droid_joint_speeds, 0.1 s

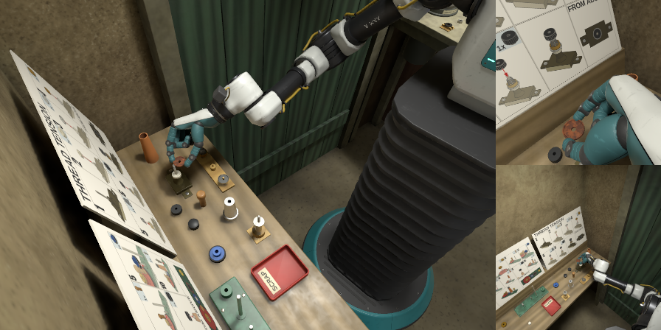R joints -7 39 102 2 -42 105, 503 -452 134, 69 31 -66, 43 -90 3, 13, tips 15 26 124, 15 66 126, 7 43 65, -10 41 58, -21 40 53. Torso joints 442. Base. Camera 727 17 774, -41 -43 -80, -71 71 -1

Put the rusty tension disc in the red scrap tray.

[-0.02, 0.00, 0.23, 0.65, 0.07, -0.90, 1.00, 0.000, 0.000, 0.000, 0.000, 0.000, 0.000, 0.001, 0.010, -0.005, 0.000, 0.000, 0.000, 0.000, 0.000, 0.000, 0.000, 0.000, 0.000, 0.00]
